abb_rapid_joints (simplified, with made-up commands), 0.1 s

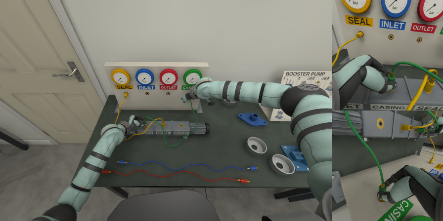R joints 71 50 -84 83 67 -42 -38, 616 -198 151, 72 -35 -60, 3 88 -48, 5, tips 16 25 105, 16 49 106, 5 38 53. L joints 15 14 -21 94 39 -48 67, 511 62 90, 18 -75 -63, -97 -23 0, 6, tips 13 -26 104, 13 -50 105, 5 -38 54. Torso joints 350. Base. Head -6 47. Camera 90 -9 658, 65 -7 -75, -10 -99 0
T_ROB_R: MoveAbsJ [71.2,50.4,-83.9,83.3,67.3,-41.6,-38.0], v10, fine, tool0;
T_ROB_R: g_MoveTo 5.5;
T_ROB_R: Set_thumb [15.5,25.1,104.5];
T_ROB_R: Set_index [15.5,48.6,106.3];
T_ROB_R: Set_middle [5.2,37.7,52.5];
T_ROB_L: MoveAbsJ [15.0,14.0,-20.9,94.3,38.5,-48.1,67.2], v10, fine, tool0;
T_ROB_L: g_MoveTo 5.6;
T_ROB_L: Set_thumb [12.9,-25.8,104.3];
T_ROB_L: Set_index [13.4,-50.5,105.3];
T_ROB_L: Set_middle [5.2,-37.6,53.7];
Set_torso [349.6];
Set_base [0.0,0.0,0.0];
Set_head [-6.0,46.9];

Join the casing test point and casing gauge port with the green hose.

T_ROB_R: MoveAbsJ [71.4,49.9,-84.0,81.9,68.3,-41.1,-39.4], v60, fine, tool0;
T_ROB_R: g_MoveTo 0.0;
T_ROB_R: Set_thumb [17.2,40.1,99.6];
T_ROB_R: Set_index [16.3,32.7,100.1];
T_ROB_R: Set_middle [5.2,37.2,53.2];
T_ROB_L: MoveAbsJ [15.0,13.9,-21.1,93.4,38.4,-47.2,66.6], v40, fine, tool0;
T_ROB_L: g_MoveTo 0.0;
T_ROB_L: Set_thumb [13.9,-32.9,102.5];
T_ROB_L: Set_index [14.2,-43.7,103.3];
T_ROB_L: Set_middle [5.2,-37.6,53.9];
Set_base [0.1,0.0,0.0];
